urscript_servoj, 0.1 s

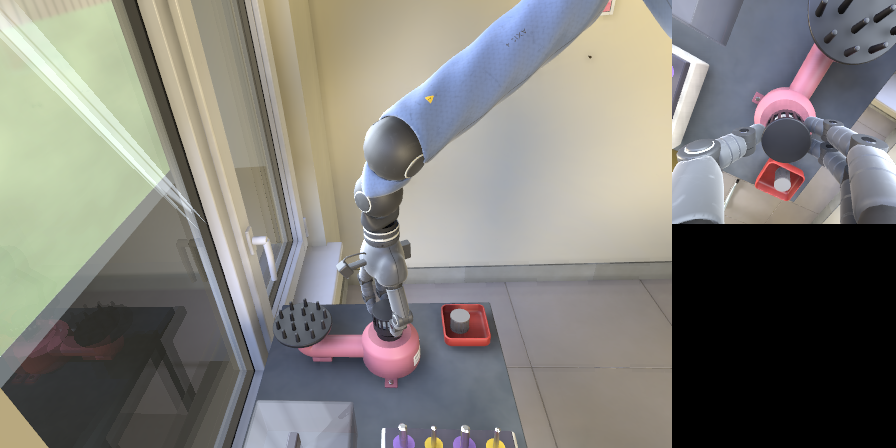R joints -40 135 23 104 -56 25 -158, 733 -483 897, 0 0 -100, 43 -90 0, 48, tips 0 -35 176, 15 35 178, -15 36 178. Torso joints 554. Base. Camera 701 138 1510, 14 -83 -54, -99 -10 -11
servoj([-0.7021, 2.3633, 0.4037, 1.8230, -0.9754, 0.4421, -2.7593])
rq_move(175)
set_thumb([0.000, -0.035, 0.176])
set_index([0.015, 0.035, 0.178])
set_middle([-0.015, 0.036, 0.178])
set_torso([0.554])
set_base([0.000, 0.000, 0.0000])

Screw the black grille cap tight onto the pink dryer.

servoj([-0.7039, 2.3621, 0.4027, 1.8249, -0.9730, 0.4390, -2.7584])
rq_move(200)
set_thumb([0.000, -0.003, 0.164])
set_index([0.015, 0.009, 0.171])
set_middle([-0.015, 0.010, 0.171])
set_base([0.000, 0.000, -0.0001])
